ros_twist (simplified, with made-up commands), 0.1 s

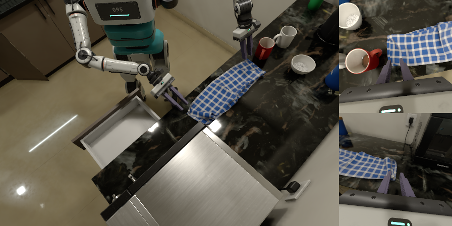R 527 309 967, 54 71 -45, 80 -61 0, 31. L 223 654 978, 29 24 -93, 64 -77 0, 30. Camera 1028 339 1900, -44 -9 -89, -4 100 -9

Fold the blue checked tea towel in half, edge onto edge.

right_twist: {linear: {x: 0.020, y: 0.038, z: -0.041}, angular: {x: 0.00, y: 0.00, z: 0.00}}
right_gripper: {position: 0.031}
left_twist: {linear: {x: 0.000, y: 0.010, z: -0.077}, angular: {x: 0.08, y: 0.10, z: -0.18}}
left_gripper: {position: 0.030}
